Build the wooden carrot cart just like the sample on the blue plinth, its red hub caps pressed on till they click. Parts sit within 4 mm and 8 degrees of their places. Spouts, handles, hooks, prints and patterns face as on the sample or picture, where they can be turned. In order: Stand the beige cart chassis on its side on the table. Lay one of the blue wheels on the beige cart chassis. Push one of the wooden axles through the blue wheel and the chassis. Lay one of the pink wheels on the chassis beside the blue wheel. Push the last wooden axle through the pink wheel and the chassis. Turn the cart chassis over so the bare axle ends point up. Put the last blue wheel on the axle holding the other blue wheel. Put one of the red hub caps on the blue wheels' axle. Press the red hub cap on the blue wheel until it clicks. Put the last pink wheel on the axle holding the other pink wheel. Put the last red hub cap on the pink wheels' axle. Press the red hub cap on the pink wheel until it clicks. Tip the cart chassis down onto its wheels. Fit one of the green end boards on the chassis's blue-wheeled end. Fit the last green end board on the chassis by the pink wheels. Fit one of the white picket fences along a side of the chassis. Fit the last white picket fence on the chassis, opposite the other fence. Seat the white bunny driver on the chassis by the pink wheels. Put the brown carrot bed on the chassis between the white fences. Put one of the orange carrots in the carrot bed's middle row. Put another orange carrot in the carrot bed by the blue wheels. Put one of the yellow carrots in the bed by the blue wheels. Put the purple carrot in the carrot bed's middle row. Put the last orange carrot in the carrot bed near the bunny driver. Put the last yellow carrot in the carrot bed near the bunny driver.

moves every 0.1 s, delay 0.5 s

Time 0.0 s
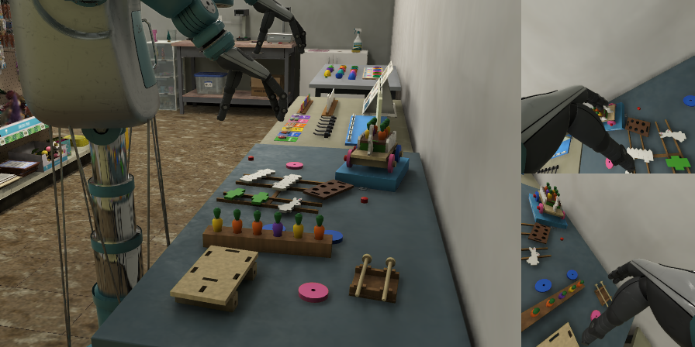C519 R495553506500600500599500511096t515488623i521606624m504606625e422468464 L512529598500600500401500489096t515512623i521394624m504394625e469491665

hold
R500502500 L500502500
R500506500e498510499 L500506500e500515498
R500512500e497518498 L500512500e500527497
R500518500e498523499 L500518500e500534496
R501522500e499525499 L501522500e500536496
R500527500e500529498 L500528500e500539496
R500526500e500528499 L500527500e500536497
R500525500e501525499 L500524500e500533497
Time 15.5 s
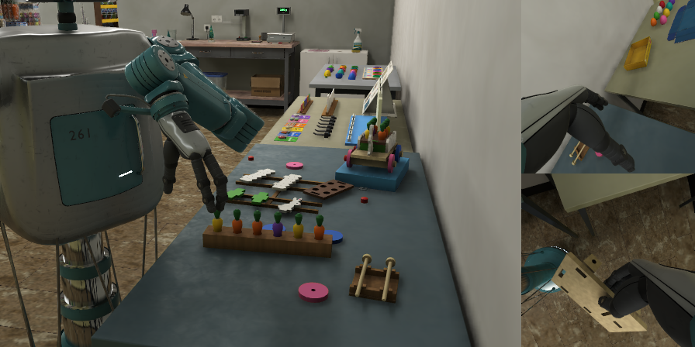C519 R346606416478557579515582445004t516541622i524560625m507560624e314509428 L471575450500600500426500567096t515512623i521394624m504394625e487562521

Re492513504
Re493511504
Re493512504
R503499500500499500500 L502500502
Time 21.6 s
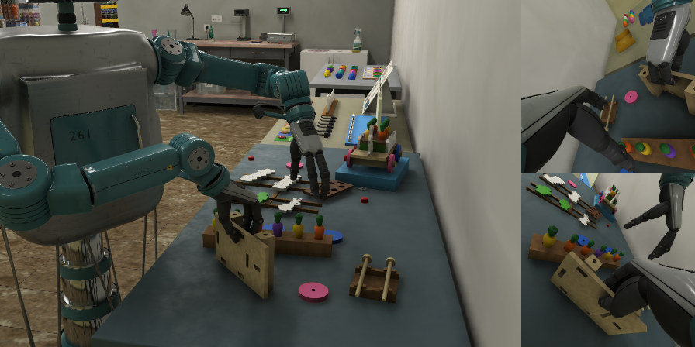C519 R489612487502600498582500558004t516541622i524560625m505559624e408569437 L525593513500600500461500592096t515512623i521394624m504394625e505551607

R500500500
Ri500501500m500501500
hold
hold
Rt500496501
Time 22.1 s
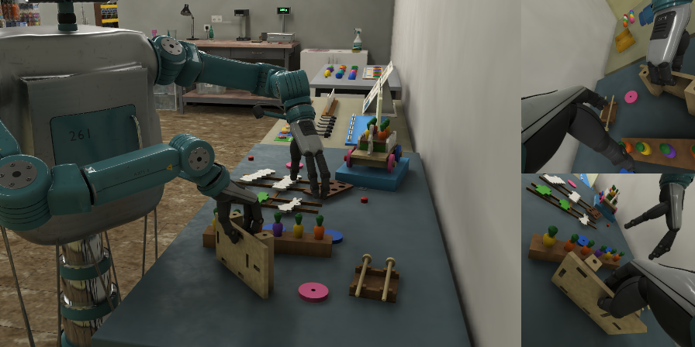C519 R489612487502600498582500558010t516538623i524563625m506562625e408569437 L525593513500600500461500592096t515512623i521394624m504394625e505551607

Rt499494501m500501500
Rt499494501
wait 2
Li499500500m500507500
Li497500500m500533494
Li495500500m501555473
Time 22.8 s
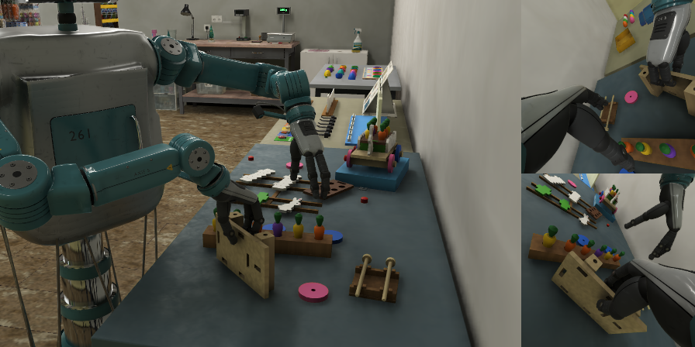C519 R489612487502600498582500558014t516534623i524563625m506563625e408569437 L525593513500600500461500592096t515512623i521394624m504394625e505551607

Lm502549457
Li497500500m502526462
Lm501508479
Lm500503492
Lm500500495
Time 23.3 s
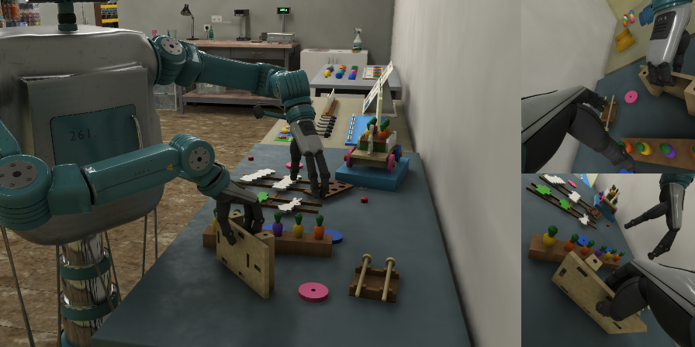C519 R489612487502600498582500558017t515531624i524563625m506563625e408569437 L525593513500600500461500592091t515512623i519394624m504418622e505551607

L501501501t500498501i500507502
L505509506501498498500t500492501i500512501
L509518512502496495500t500488501i500508501
L514527518504494493500t500487501i500504500
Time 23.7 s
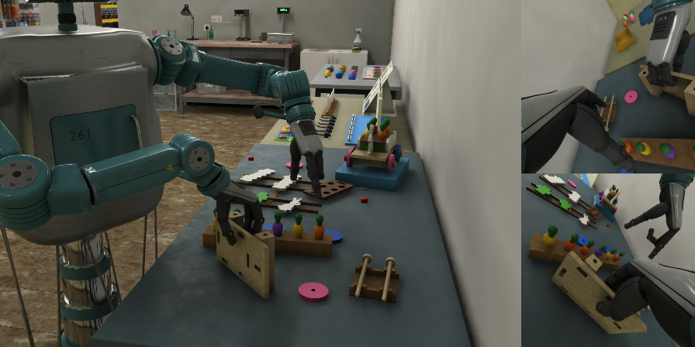C519 R489612487502600498582500558017t515531624i524563625m506563625e408569437 L525593513500600500461500592071t515512623i515395624m506456580e505551607

L519534522505492491500t500495501
L521538524505491491500t500498501i500510501m500500498
L520539525506491490500t500507498i500502500m500500499
L520539525506491490500t500502498i500501499
